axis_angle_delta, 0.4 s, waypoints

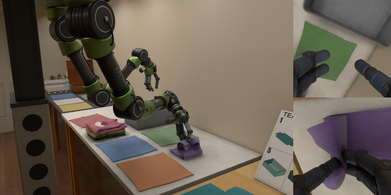R 557 -119 75, 6 -38 -92, 3 93 -38, 0, tips 0 -9 142, 12 7 144, -12 7 144. L 607 286 277, 17 0 -99, 92 35 16, 36, tips 0 27 146, 12 -26 147, -12 -26 147. Base. Camera -153 -1022 538, 47 86 -21, 88 -48 -3

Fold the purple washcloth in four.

right position: -0.1 1.1 -2.8; rotation: -0.98 -0.19 0.02 5.5; thumb: 0.0 2.4 -1.5; index: 0.0 -1.8 -0.9; middle: 0.0 -1.8 -0.9
left position: 0.0 0.0 0.0; gripper: 3.6; thumb: 0.0 0.0 0.0; index: 0.0 0.0 0.0; middle: 0.0 0.0 0.0
base: 0.0 0.0 0.0
